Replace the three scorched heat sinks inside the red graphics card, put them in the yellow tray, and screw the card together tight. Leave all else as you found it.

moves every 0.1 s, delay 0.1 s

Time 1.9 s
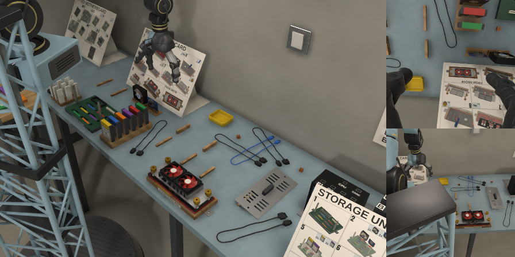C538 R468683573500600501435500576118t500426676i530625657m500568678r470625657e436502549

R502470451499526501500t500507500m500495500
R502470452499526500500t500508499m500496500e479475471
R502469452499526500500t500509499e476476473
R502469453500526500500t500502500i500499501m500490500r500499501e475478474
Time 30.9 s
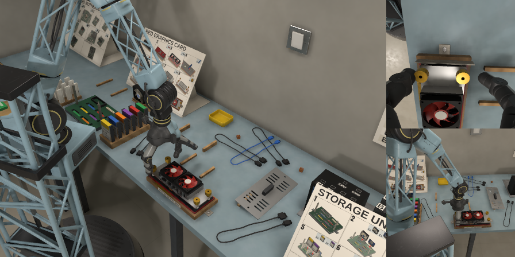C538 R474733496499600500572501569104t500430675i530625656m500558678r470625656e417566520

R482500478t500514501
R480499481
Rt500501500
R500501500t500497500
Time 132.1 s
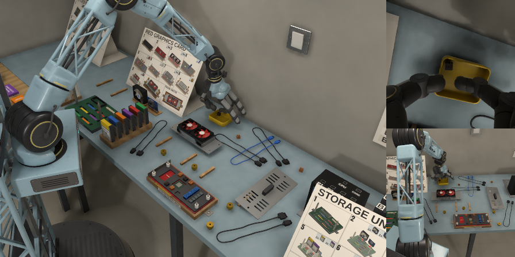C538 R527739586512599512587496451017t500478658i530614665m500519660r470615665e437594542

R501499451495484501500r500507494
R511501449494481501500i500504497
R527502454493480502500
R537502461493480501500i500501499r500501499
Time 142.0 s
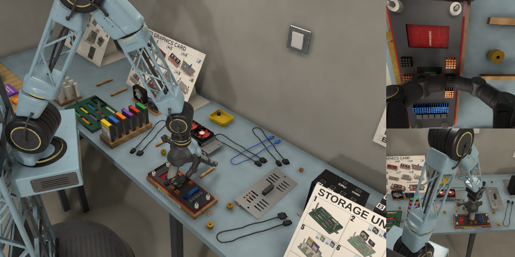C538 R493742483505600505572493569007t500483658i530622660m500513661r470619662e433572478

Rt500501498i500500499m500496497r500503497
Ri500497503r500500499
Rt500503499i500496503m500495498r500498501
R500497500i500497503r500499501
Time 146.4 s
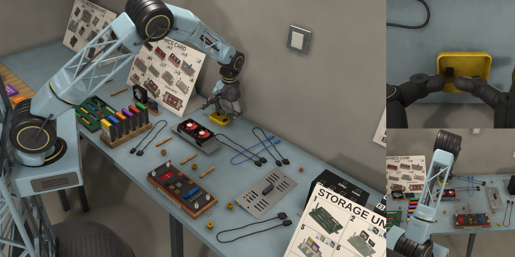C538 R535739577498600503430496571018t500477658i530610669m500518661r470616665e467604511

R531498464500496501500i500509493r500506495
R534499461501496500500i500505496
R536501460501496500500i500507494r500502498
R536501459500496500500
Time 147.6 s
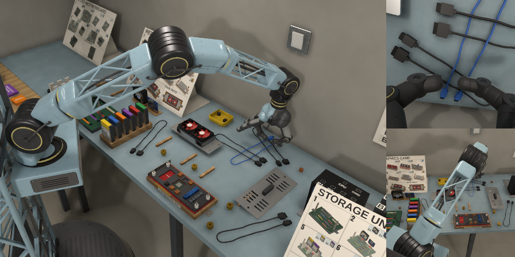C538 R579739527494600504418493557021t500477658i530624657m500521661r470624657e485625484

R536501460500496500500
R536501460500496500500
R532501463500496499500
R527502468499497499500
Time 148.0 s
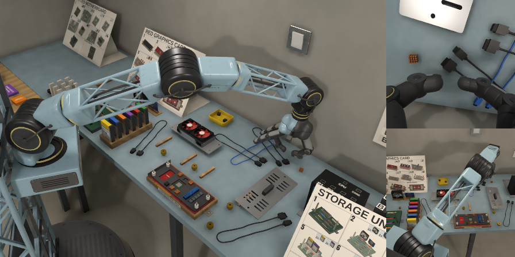C538 R592739512493600504415492553021t500477658i530624657m500521661r470624657e490636480

R518505479499498499500
R510509490
R504506497
hold
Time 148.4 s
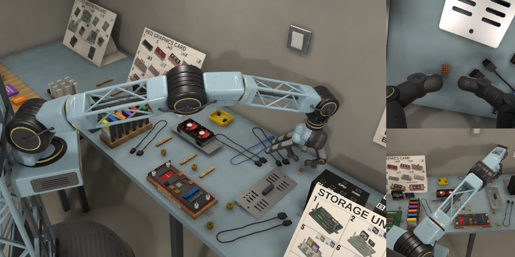C538 R601742502494600504414492550021t500477658i530624657m500521661r470624657e494648479

R500500501500500500500
hold
hold
R501506499
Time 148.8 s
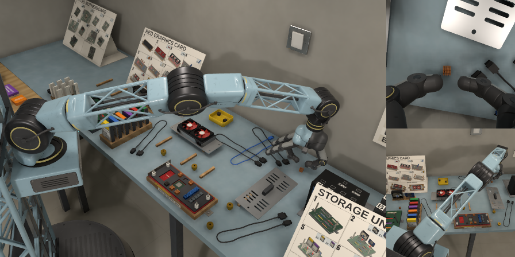C538 R601742502493600504414492550021t500477658i530624657m500521661r470624657e494649479

R501512498
R501516498500499500500
R501513498t500502499m500497499
R500508499t500505499m500494499
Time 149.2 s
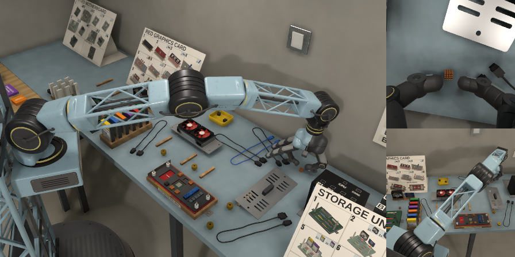C538 R601747501493600504413492549021t500477658i530624657m500521661r470624657e495652479

Rt500505500
Rt500504500m500495500
Rt500503500m500495500
Rt500504500m500495500
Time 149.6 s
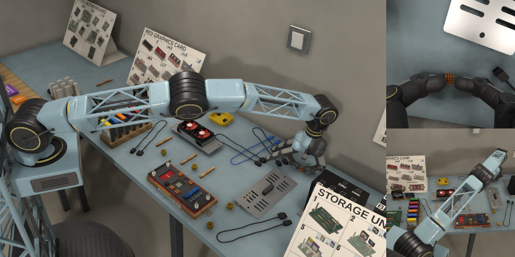C538 R601748501494600504413493549011t500481658i530624657m500515660r470624657e495652479

Rt500504500m500499500
Rt500500499i500499501m500498499r500499501
R500500500t500500498i500494505m500496497r500493506
R500497500i500493506
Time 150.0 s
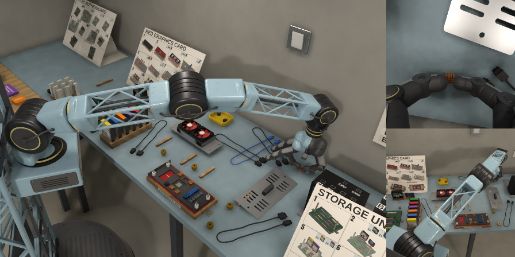C538 R601748501494600504413493549007t500483658i530624657m500513660r470624657e495652479

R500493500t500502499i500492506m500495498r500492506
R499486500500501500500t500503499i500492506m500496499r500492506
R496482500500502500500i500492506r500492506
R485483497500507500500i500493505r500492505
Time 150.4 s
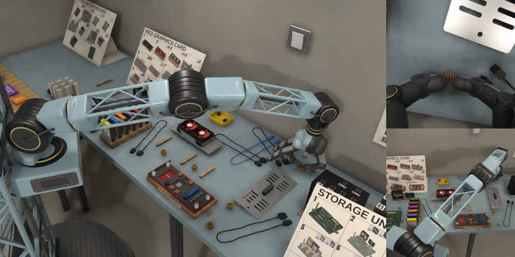C538 R601745501494600504413493550007t500482658i530615664m500512660r470615665e494650478

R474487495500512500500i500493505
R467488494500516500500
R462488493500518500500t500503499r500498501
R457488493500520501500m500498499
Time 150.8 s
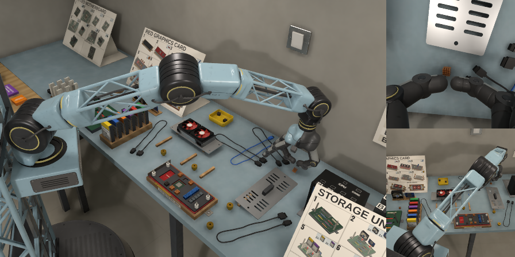C538 R590739500495600504425493565001t500484657i530607671m500509659r470607670e486627472

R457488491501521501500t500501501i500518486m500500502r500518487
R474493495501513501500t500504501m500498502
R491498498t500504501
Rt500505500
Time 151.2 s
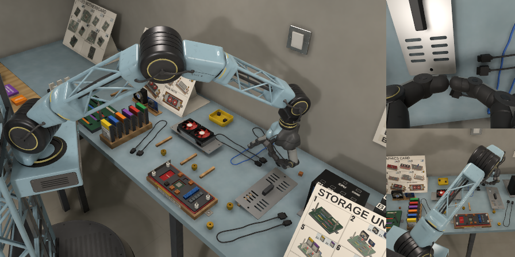C538 R576735497497600506441493581000t500486658i530619662m500508660r470620661e478614469

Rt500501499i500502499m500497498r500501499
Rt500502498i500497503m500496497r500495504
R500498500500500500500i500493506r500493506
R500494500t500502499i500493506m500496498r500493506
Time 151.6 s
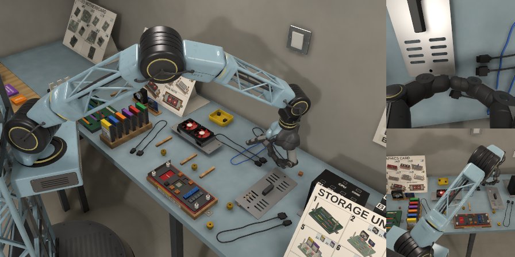C538 R576735497496600506441493581000t500488658i530624658m500507660r470623658e478614469

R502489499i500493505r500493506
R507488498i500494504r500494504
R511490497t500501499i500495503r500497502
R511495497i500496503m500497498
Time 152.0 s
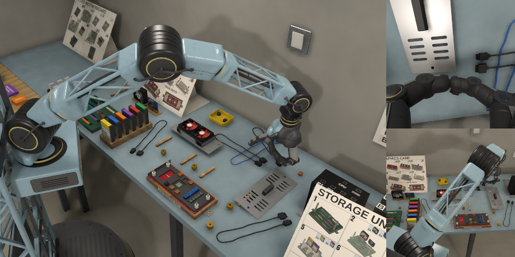C538 R578731496496600506441493581000t500488658i530614666m500507660r470613666e478614469

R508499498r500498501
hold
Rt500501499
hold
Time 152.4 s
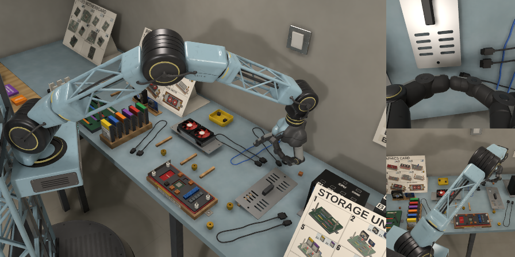C538 R581730496496600506441493581000t500487658i530611668m500507660r470610668e479616469

Rm500498499
Rt500499502i500501499m500500501
Rt500485513i500504497m500513511r500504497
Rt500459522i500509493m500545523r500509494
Rt500436518i500512491m500568518r500511492
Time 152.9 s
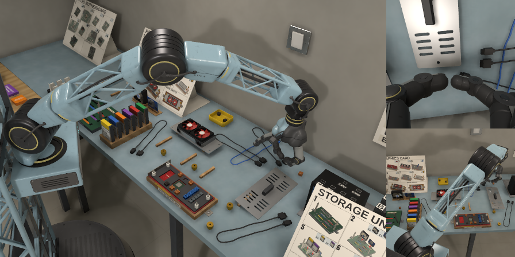C538 R581730496496600506441493581028t500473671i530614665m500524674r470615665e479616469

Rt500439507i500510492m500561506r500510492
Rt500457497i500506495m500537496
Rt500478495m500520495
Rt500490496m500509497
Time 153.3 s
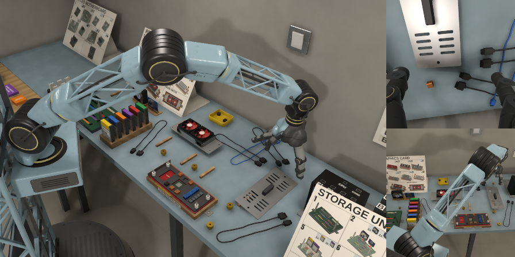C538 R581730496496600506441493581147t500414678i530624657m500584680r470624658e479616469

hold
hold
Re500498507
Rt500499500e499497512
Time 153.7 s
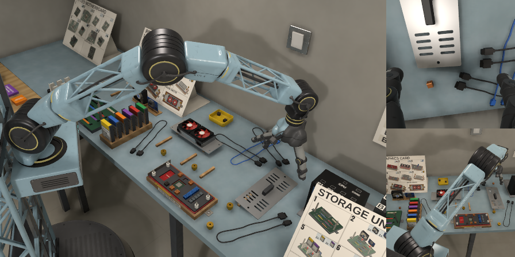C538 R581730496496600506441493581152t500408676i530624657m500590678r470624657e479616469

Re499497513
R501500500t500503500m500498500
R504501499501499498500t500507500m500494500e500499504
R505502500502499497500t500509500m500491500
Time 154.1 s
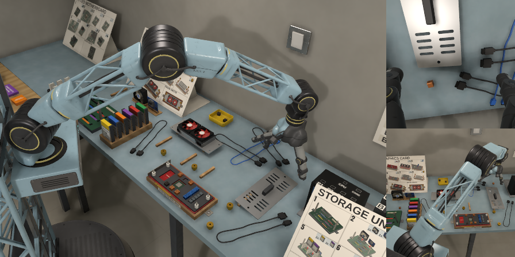C538 R582730496497600507441493580152t500411676i530624657m500587678r470624657e479615474

R505502500502498497500t500510500m500490500
R506502500502498496500t500510500m500490500
R506502499502498496500t500508500m500490500
R506502499502499497500t500507499m500490499
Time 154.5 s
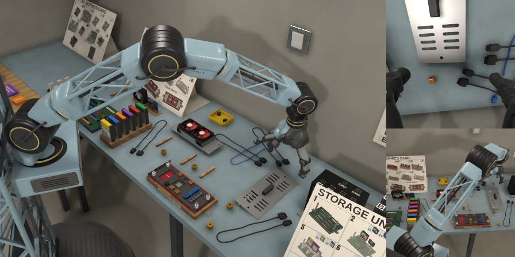C538 R584731496502600509438494578127t500423677i530624657m500574678r470624657e479615472

R506502499502499497500t500506499m500490499
R506503500503498496500t500506500m500489500
R506502500503498496500t500507500m500489500
R506502500502498497500t500508500m500489501
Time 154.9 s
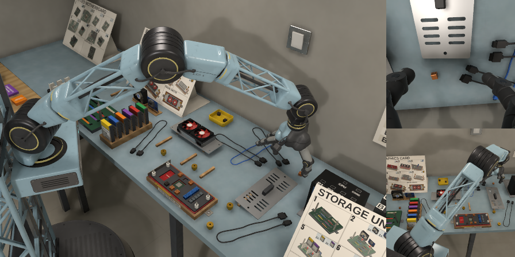C538 R587732495506599513436494577107t500430676i530624657m500560678r470624657e479615470

R506502500502498497500t500509500m500489500
R506502499503498497500t500509500m500489500
R506502499503498496500t500509500m500489500
R506502500502498496500t500509500m500489500
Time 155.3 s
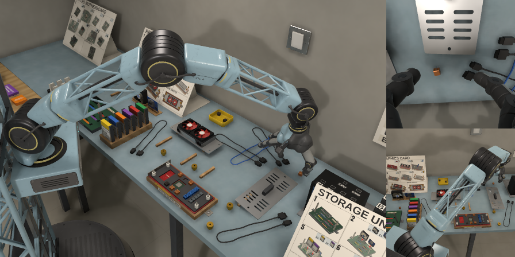C538 R590733495510598517434494575084t500439676i530624657m500547678r470624657e479616467

R506501500502499497500t500509500m500488500
R506501499503499497500t500509500m500488500
R506503499503498497500t500509500m500488500
R505502500503498497500t500510500m500489500
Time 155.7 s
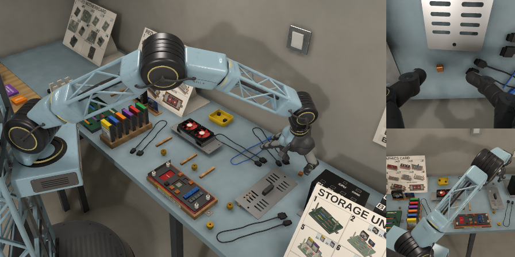C538 R592734495514597520432494573063t500448676i530624657m500534678r470624657e479617465

R506502500503498496500t500511500m500495500
R506503499503498496500t500512500m500495500
R506502499502498497500t500512500m500496500
R506502500502498497500t500512500
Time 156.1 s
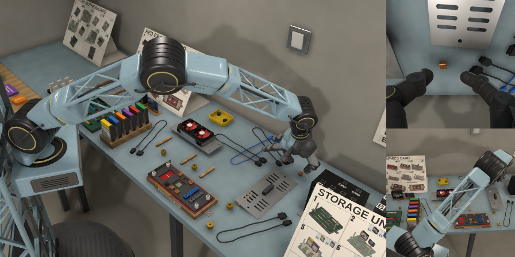C538 R595735495518595524429495571039t500462676i530625657m500525678r470624657e480619461

R506502500503498497500t500512500
R506502499503499497500t500503499i500499501m500495499r500499501e501503497
R506502499503499497500t500502500i500501500m500499500r500501500e502502500
R505504501502498497500t500503500m500501500e502503499
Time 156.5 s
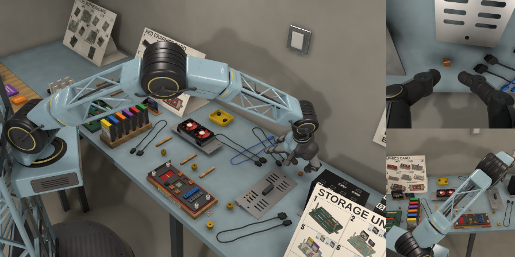C538 R598736495521594528428495569027t500471676i530624657m500521678r470624657e480620459

R503508499502499498500t500503499i500499501m500498499r500499501e503505497
R502509499t500501500i500499500m500501500r500499500
Rt500502500m500502500
R500501500i500502498r500502498
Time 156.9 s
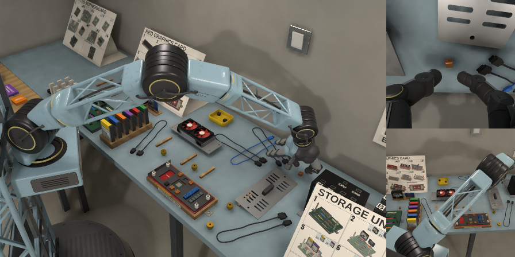C538 R599739495522593530427495568026t500473676i530621660m500522678r470621660e481622459

Ri500505496m500501500r500505496
hold
Ri500503497r500503497
hold
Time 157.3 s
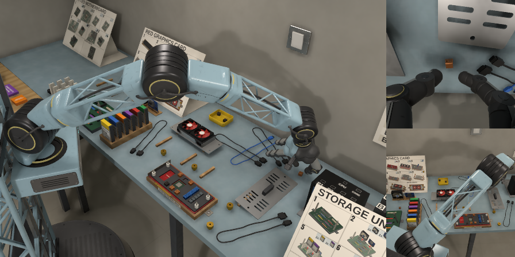C538 R599739495522593530427495568025t500474676i530625657m500523678r470625657e481622458

R500502500
R500506500
R500509500
R500510500
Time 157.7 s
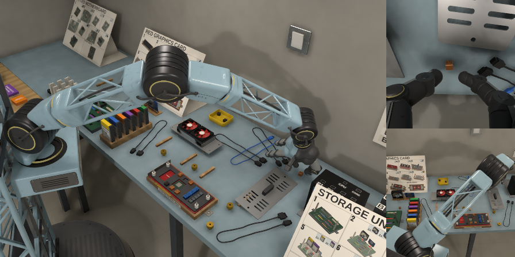C538 R599741495522593530427495568025t500474676i530625657m500523678r470625657e482623458

R500508500
R500505500
hold
hold
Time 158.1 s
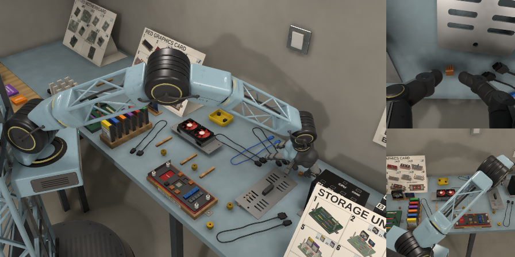C538 R599744495522593530427495568025t500474676i530625657m500523678r470625657e483625458

hold
R500501500
R500502500
R500503500
R500503500
R500504500
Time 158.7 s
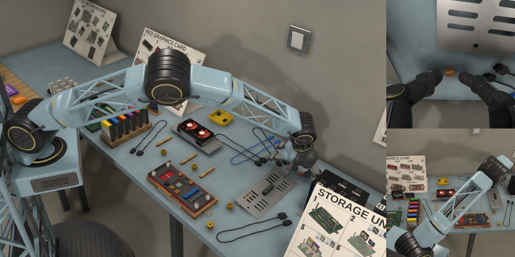C538 R599744495522593530427495568025t500474676i530625657m500523678r470625657e483625458

R500504500
R500500500
R499499501
hold
hold
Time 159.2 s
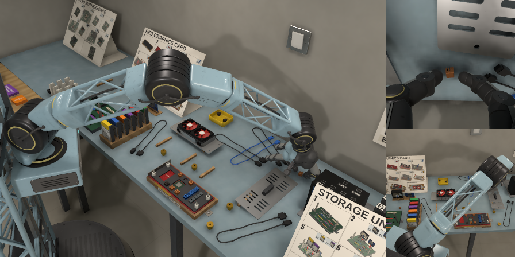C538 R599745495523593530427496568025t500475676i530625657m500523678r470625657e483625458

hold
hold
R500501500
R500502500
R500503500
R500504500
R500500500
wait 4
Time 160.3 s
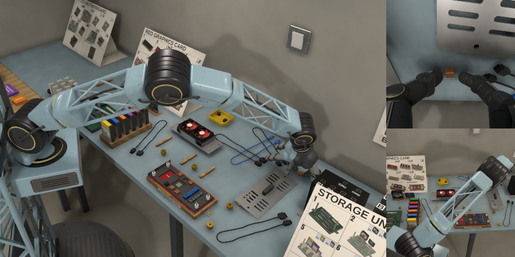C538 R599745495523593530427496568025t500475676i530625657m500523678r470625657e483625458

hold
Rt500502500m500498500
Rt500506500m500495500
Rt500505500m500492500
Rt500505500m500496500
Rt500505500m500496500
Rt500505500m500496500
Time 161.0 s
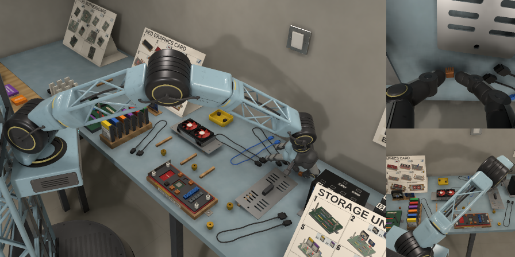C538 R599745495523593530427496568013t500480676i530625657m500517678r470625657e483625458

Rt500501499i500499501m500497499r500499501
Rt500502499i500494505m500496499r500494505
R500499500t500503499i500493506m500495498r500493506
R500495500i500492506m500496499r500492506
